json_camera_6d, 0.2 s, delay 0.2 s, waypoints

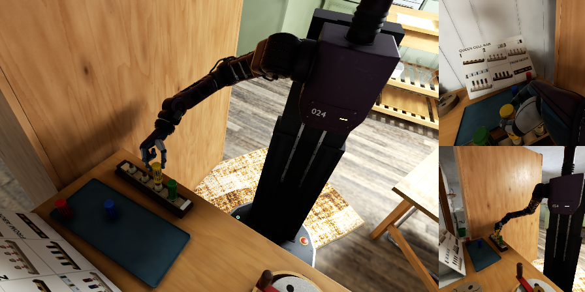R -191 62 791, 23 97 -10, -94 19 -30, 14, tips 13 19 104, 13 54 105, 6 37 53, -8 35 47, -18 34 43. Base. Camera 739, 8 -72 -69
{"arm": {"position": [-0.191, 0.062, 0.791], "rotation": [0.271, -0.158, -0.949, -0.935, 0.191, -0.299], "gripper": 0.014, "thumb": [0.013, 0.019, 0.104], "index": [0.013, 0.054, 0.105], "middle": [0.006, 0.037, 0.053], "ring": [-0.008, 0.035, 0.047], "little": [-0.018, 0.034, 0.043]}, "base": [0.000, 0.000, 0.000]}

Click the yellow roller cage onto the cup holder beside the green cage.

{"arm": {"position": [-0.191, 0.063, 0.792], "rotation": [0.281, -0.158, -0.947, -0.932, 0.190, -0.308], "gripper": 0.000, "thumb": [0.014, 0.032, 0.102], "index": [0.015, 0.042, 0.102], "middle": [0.006, 0.037, 0.053], "ring": [-0.008, 0.035, 0.047], "little": [-0.018, 0.034, 0.043]}, "base": [0.000, 0.000, 0.001]}
